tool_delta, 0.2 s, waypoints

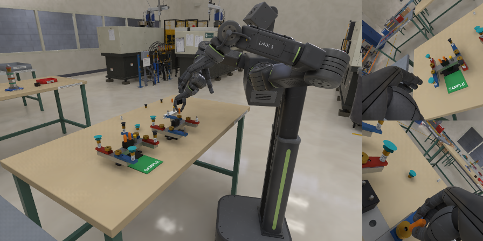R -9 403 1226, -5 100 2, -98 -6 21, 5, tips 12 31 104, 21 48 105, 5 48 105, -8 35 47, -18 35 43. L 52 172 735, 0 100 0, 98 0 -20, 81, tips 13 10 103, 18 -89 104, 3 -89 105, -11 -90 102, -24 -88 86. Base. Camera 521, 0 36 93, 100 0 0

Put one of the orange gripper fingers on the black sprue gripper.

R564498489498500500495t501513495i498493497m500494497r500500500l500500500 L500500500500500500500 B500500500
